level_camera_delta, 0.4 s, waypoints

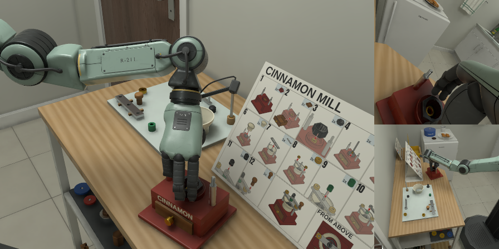R 3 573 648, 0 100 0, -17 0 -99, 56, tips 20 18 149, 31 94 150, 8 94 150, -13 50 71. Base. Camera 668, 0 55 83, 100 0 0

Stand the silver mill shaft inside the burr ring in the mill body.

R500498500500500500501t500499500i500501500m500501500r500498508 B500500500
